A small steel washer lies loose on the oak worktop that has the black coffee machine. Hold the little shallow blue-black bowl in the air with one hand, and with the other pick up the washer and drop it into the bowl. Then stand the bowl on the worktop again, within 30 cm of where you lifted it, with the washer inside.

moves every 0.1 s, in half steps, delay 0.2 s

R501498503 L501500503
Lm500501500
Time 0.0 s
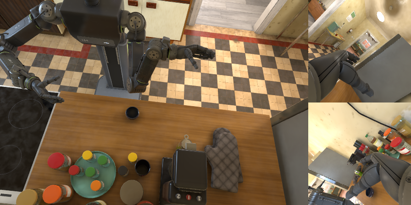C564 R415671348597483519521512403080t513490603i518589604m503590605r489590602l476588586e322693419 L560638366567493426426500433080t513510603i518411604m503411605r489410602l476412586e493715382

Li498500500m500516499r500509501l500502501
Li497500500m500537488r500536496l502520506
Li496500500m501548468r502554473l505545497
L501498503i497500500m502537463r502545457l506552474
Li498500500m502517472r502522461l504535460
Lr501504479
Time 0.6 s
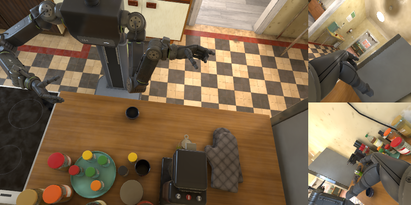C564 R415671348597483519521512403080t513490603i518589604m503590605r489590602l476588586e322693419 L560638366567493426426500433062t513510603i514411604m504459578r491463579l480455584e493715382

Lm500501494l500501486
Li500501500m500500496r500500496l500499495
R504500501499500502500 L509498495501504498500t500494501i500506501
R511504500498500506500 L518496481505510493500t500491499i499510497
R518506499496498511500 L535496462511518489500t500489496i500515490
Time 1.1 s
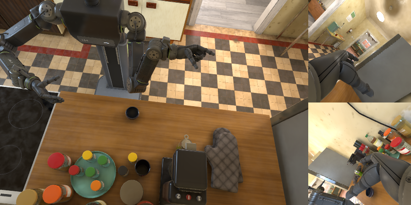C564 R415671348597483519521512403080t513490603i518589604m503590605r489590602l476588586e322693419 L561638365567493426426500433058t513510604i513413604m505463563r492467557l482467551e493715382

R527508498494498515500 L551496443515526484500t500487489i500513487
R531510497493498519500 L564502431519530480500t500488488i501510490
R538514498491498522500 L571510429519534475500t500488490i500503495
R540516497490496526500 L573524437519536473500t500495495i500503498e592534556
R545516496491496529500 L574538445517536473500t500498498i500504499e596540573
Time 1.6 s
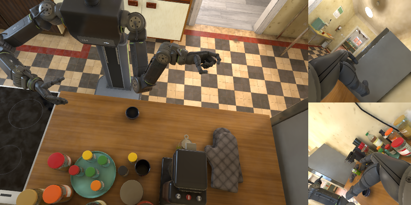C564 R420673347598494520521510403080t513490603i518589604m503590605r489590602l476588586e323689415 L571638352551494414416517448030t513490592i513432592m505463563r492467556l482467550e504716385

R545516496491496529500 L569550457519536473500t500499500i500501500
R545516496491496529500 L565558468521534474500t500494499i500505499m500500498r500499498l500500499
R545518496489496528500 L555558481525534476500t500498500i500501500m500500499r500500499l501500500
R543518496489498528500 L544558487526534478500t500496499i500505499r500500499
R545518496490498526500 L533554494529534481500t501492499i501509498m500500498r500500498l500500498
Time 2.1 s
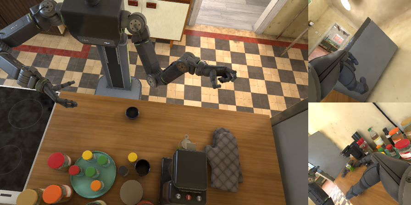C564 R430678345596516523522508403080t513490603i518589604m503590605r489590602l476588586e326680406 L584649342527501404412540475022t513484590i514437591m505463562r492466555l482467549e524724402

R545518496491498527500e530450458 L521552496532532485500t501501501i500499501m500500501r500500501l500500501
R545518496491496527500e534454458 L512550498534532486500t500503501r500500501l500500501
R545520496489496528500 L501548496535530488500
R545520496489496528500 L493548497538530491500
R546520497489498528500 L485548494540528492500
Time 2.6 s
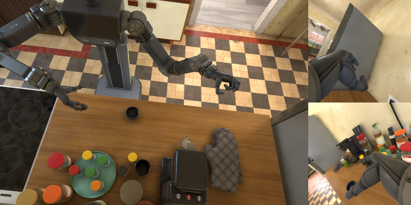C564 R440683344590536524524505403080t513490603i518589604m503590605r489590602l476588586e332671398 L588661340505522402415552507022t513484591i514437592m505463562r492466556l482467550e541723424

R546522497491498529500 L479548494539528494500
R548522498491498527500 L474548494541528495500
R546524497490496526500 L472550495540526497500
R548524498490496526500 L469552496542526497500
R549526500489496528500 L467554497543524500500
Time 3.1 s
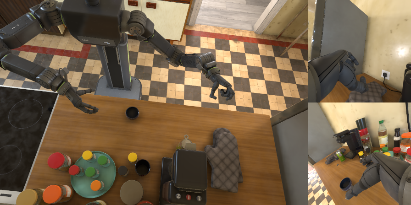C564 R450689343580555523525503403080t513490603i518589604m503590605r489590602l476588586e342665390 L584673338487549414422549539023t513485591i514436592m505463562r492466556l482467550e550716435

R550528499489496528500 L465556501543522500500
R552530499489498528500 L464558503543520500500e528464516
R554532500490498526500 L462560504543520500500
R557536503490498526500e575482470 L462562504545520501500
R559540504490496524500e576488472 L461562506544520503500e530450512
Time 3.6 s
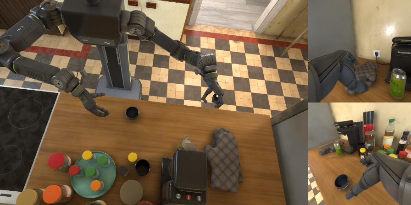C564 R461696342566572520527501404080t513490603i518589604m503590605r489590602l476588586e355662382 L576687339475573437431532564023t513485591i514436592m505463562r492466556l482467550e555710439

R554542505492496520500 L460562508544518503500e536434519
R545542505493498517500 L460560508542516502500e539420520
R534536507 L463554507538514502500e534424512
R523528507 L470544505532512502500e525438502
R513518505 L479526504521508502500e514462497
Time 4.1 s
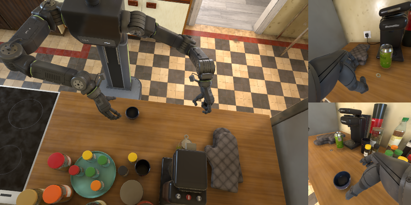C564 R472706342555582517530500404080t513490603i518589604m503590605r489590602l476588586e368662378 L568701340467588467440508579023t513485591i514436592m505463562r492466556l482467550e562697442

hold
R500502504500500500500
L499498504
hold
hold
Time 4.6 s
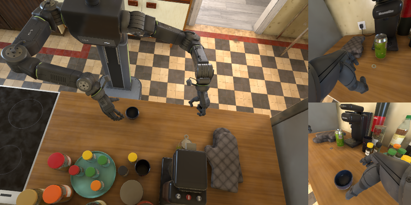C564 R474708343554582517529500404080t513490603i518589604m503590605r489590602l476588586e370663377 L566705341466591476443500582023t513485591i514436592m505463562r492466556l482467550e564692442

hold
hold
R496498505 L497496503
L496496505
hold
R497498503
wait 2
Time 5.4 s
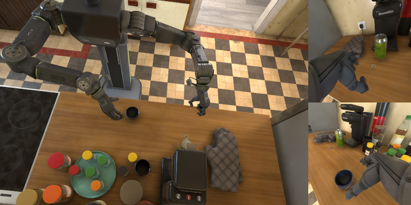C564 R474708343554582517529500404080t513490603i518589604m503590605r489590602l476588586e370663377 L565705341466591476442500582023t513485591i514436592m505463562r492466556l482467550e564692442

R508510501
R517524500
R530540501
R535546499500502500500
R534546501
R526536500
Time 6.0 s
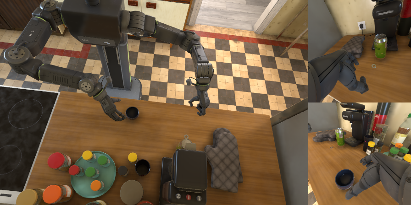C564 R477712343554582517530500404080t513490603i518589604m503590605r489590602l476588586e374667376 L565705341466591476442500582023t513485591i514436592m505463562r492466556l482467550e564692442

R514522501
hold
hold
hold
R505512504
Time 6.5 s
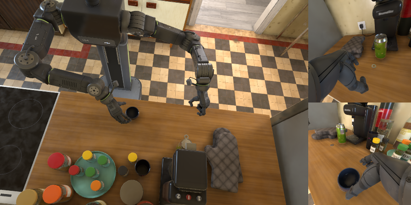C564 R482719342554582517529500404080t513490603i518589604m503590605r489590602l476588586e378671376 L565705341466591476442500582023t513485591i514436592m505463562r492466556l482467550e564692442

R514526508
R522538511
R527542513499502497500
R523540512
R522534511
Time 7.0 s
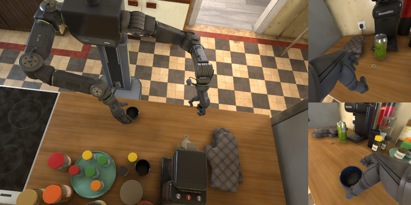C564 R485724343554582517529500404080t513490603i518589604m503590605r489590602l476588586e382675376 L565705341466591476442500582023t513485591i514436592m505463562r492466556l482467550e564692442

R512520507
hold
hold
hold
Rt500502501i500498501m500497500r500497500l500498501
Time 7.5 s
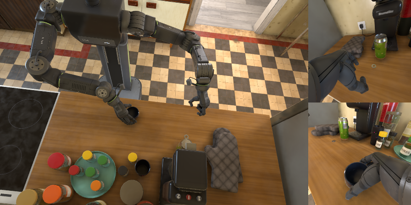C564 R489729345555582516528500404080t513490603i518589604m503590605r489590602l476588586e385679376 L565705341466591476443500582023t513485591i514436592m505463562r492466556l482467550e564692442

Rt500505501i500495501m500495500r500495500l500497502
Rt500504501m500495500r500495500
Rt500505500i500495500m500495500r500495500
Rt500506500i500495500m500495500r500495500l500497502
Ri500495500m500495500r500495500l500496502
Rt500506500i500495500m500495500r500495500
Rt500506500i500495500m500495500r500495500l500497501
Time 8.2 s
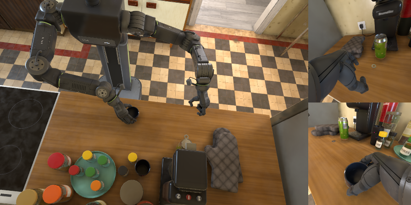C564 R489729345555582516528500404069t513499604i518580605m503581605r490581602l476583588e385679376 L565705341466591476442500582023t513485591i514436592m505463562r492466556l482467550e564692442

Rt500506500i500495500m500495500r500495500l500497501
Rt500500501i500500501m500495500r500495500
Rt500502500i500499500m500499500r500495500l500495502
Rt500509500i500496500l500494502
Rt501516500i500492500m500499500
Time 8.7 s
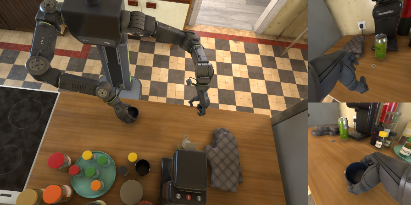C564 R489729345555582516528500404064t513500604i518578606m503576605r490574602l476579590e385679376 L565705341466591476442500582023t513485591i514436592m505463562r492466556l482467550e564692442

Rt501519500i500491501m500496500r500498500
R497496501t500517500r500497500 L498500499
R499486502i499490500m500494499l500499500 L494512489498492499500
R500472500500498500500 L490530472498484499500
R505452498m500495500 L483554450500474500500
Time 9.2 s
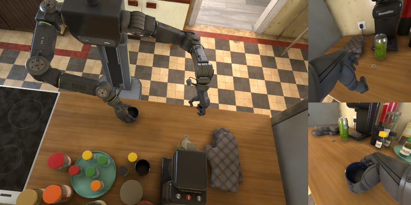C564 R489728344555582516528500404060t513503605i518577606m503577605r489573602l476573592e385679376 L565706340466591476442500581023t513485591i514436592m505463562r492466556l482467550e564692442

R512440492500496500500t500517499 L479570434499468502500
R519440486500496500500 L481572434497468501500
R523448481500494500500 L484566444497472501500
R525456480500494500500e530488499 L492558456498474499500e503450445
R530458478498492499500e536504502 L494554461498476499500e490510451
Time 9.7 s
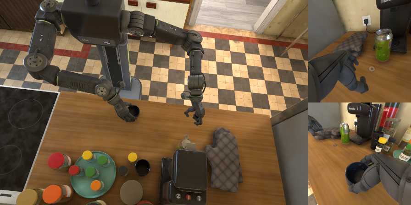C564 R491719342555582517530500405060t513503604i518576605m503576605r489573602l476572592e387671375 L562718329470591470428499569023t513485591i514436592m505463562r492466556l482467550e566683433

R537462472498490499500e546518503 L495556459498478499500e473572450
R538470470498490499500e552516506 L490556460498484499500e466590456
R532478474500492500500e550508505 L491552464498490499500
R522488483e535502505 L493538475
R509492493e520502504 L496520490
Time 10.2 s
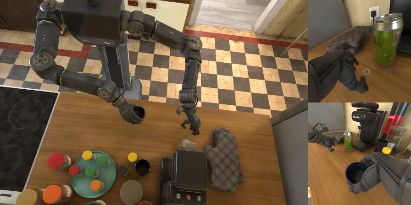C564 R499711337553582521537500407060t513503604i518576605m503576605r489573602l476572592e396672376 L561731319475590465418499557023t513485591i514436592m505463562r492466556l482467550e562691423

R502494501498500499500 L496506499
hold
R497498503
hold
hold
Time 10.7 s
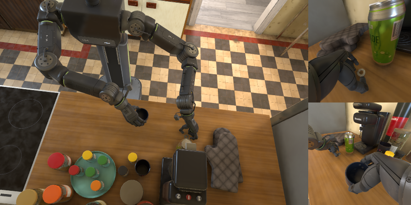C564 R501710335553582521538500407060t513503604i518576605m503576605r489573602l476572592e398672376 L561735316476590464417500556023t513485591i514436592m505463562r492466556l482467550e560694422

hold
L500496504
hold
hold
hold
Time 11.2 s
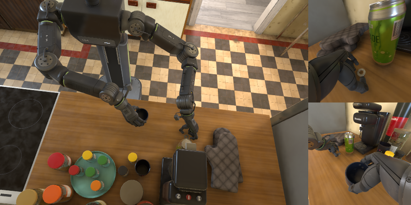C564 R501710335553582521538500407060t513503604i518576605m503576605r489573602l476572592e398673376 L561735317476590464417500556023t513485591i514436592m505463562r492466556l482467550e560694422

hold
Rt499517499r501497500 L497502501
L499506497
L499510497
L499510497
L498510499
R499498504 L498510499
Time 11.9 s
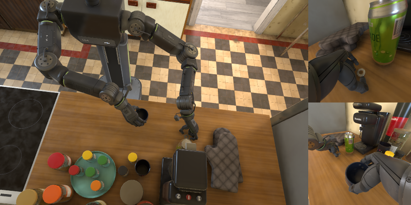C564 R501710335553582521538500407060t512503604i518576605m503576605r490573602l476572592e398672376 L561736316476590464417500556023t513485591i514436592m505463562r492466556l482467550e560695421

L497510501
L499510504
L499498504
hold
Li499500500
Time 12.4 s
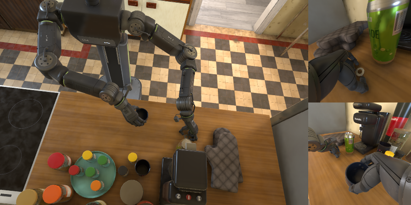C564 R501710335553582521538500407060t512503604i518576605m503576605r490573602l476572592e398673376 L561738316476590464417500556023t514485590i514436591m505463562r492466556l482467550e559696421

hold
hold
hold
Lt500497500i500504500
Lt500495500
Li500505500
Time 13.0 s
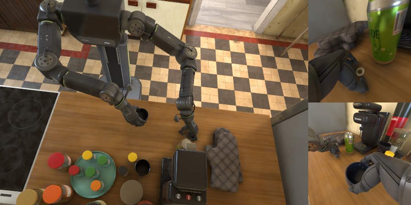C564 R501710335553582521538500407060t512503604i518576605m503576605r490573602l476572592e398673376 L561738316476590464417500556021t514484591i514438591m505463562r492466556l482467550e559696421

Li500505500
Rt501517500m501495500r500497500 Lt500498500i500505500
Li501505500
Lt501498500i501505500
L499500502t501497500i501505500
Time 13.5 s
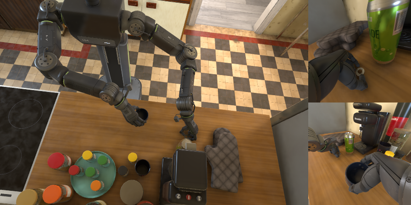C564 R501710335553582521538500407060t512503604i518576605m503576605r489573602l476572592e398673376 L561738316476590464417500556013t514480591i514444591m505463562r492466556l482467550e559696421

Lt500496500i500505500
Lt500500499i500501500
Lt500497498i500503498m500500499r500500499l500500499
Lt500496498i501504497m500500497r500500497l500500498
Lt500495499i501505498l501500498
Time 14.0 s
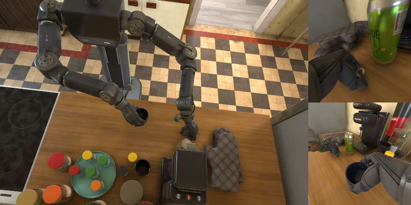C564 R501710335553582521538500407060t512503604i518576605m503576605r489573602l476572592e398673376 L561738315476590464417500556011t515479590i515447592m505463562r492466556l482467550e559696421

Lm500500497l501500498
Lm500500497r500500498l501500498
Lr500500498
hold
Lm500500497r500500498l500500498
L499496502
L497488501
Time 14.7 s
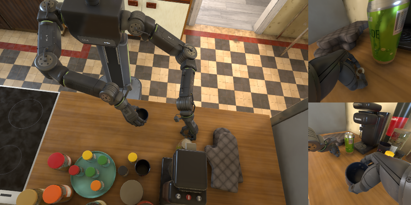C564 R501710335553582521538500407060t512503604i518576605m503576605r489573602l476572592e398673376 L561738316476590464417500556010t515478591i515446592m505463557r492467551l483467546e559696421

L497478501
L497462503r500499499l500499499
L496448505
L491428507500504500500
L480416511498510499500
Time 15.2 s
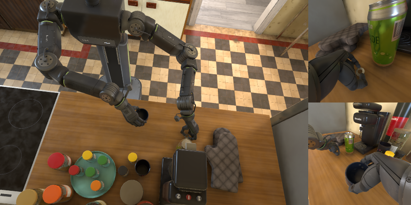C564 R501710335553582521538500407060t512503604i518576605m503576605r489573602l476572592e398673376 L561732316476590464417500556010t515478591i515446592m505463555r492466549l482466544e560694421

L457418522496524499500t499496498r500499499l500499499
L435428534495536496500
L422438540493544495500e529410535
L416446542491546494500e527362530
L413452540491548496500e514328519
